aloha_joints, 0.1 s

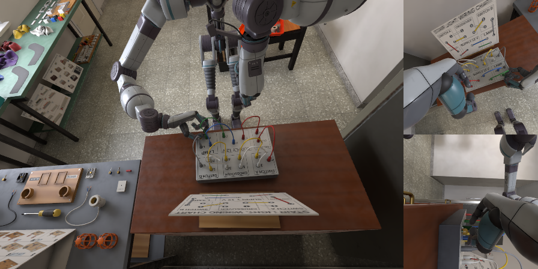R joints 42 50 -27 111 121 -55 -130, 617 -115 77, 59 67 -45, -63 73 26, 0, tips 19 42 132, 28 69 135, 9 56 78. L joints 134 38 -93 111 100 -92 83, 601 41 324, -49 -9 -87, -85 -15 50, 8, tips 24 -38 133, 26 -78 136, 9 -54 93. Torso joints 463. Base. Camera 1030 -27 799, -49 -12 -86, 3 99 -16
[2.331, 0.659, -1.622, 1.936, 1.741, -1.599, 1.447, 0.06, 0.024, -0.038, 0.133, 0.026, -0.078, 0.136, 0.009, -0.054, 0.093, 0.725, 0.867, -0.467, 1.944, 2.108, -0.954, -2.275, 0.00, 0.019, 0.042, 0.132, 0.028, 0.069, 0.135, 0.009, 0.056, 0.078, 0.463, 0.000, 0.000, 0.000]

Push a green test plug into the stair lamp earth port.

[2.330, 0.659, -1.623, 1.936, 1.740, -1.598, 1.447, 0.07, 0.024, -0.038, 0.133, 0.026, -0.078, 0.135, 0.009, -0.055, 0.092, 0.650, 0.957, -0.389, 2.012, 2.185, -0.955, -2.292, 0.05, 0.020, 0.037, 0.132, 0.027, 0.074, 0.134, 0.009, 0.056, 0.081, 0.464, 0.000, 0.000, 0.000]
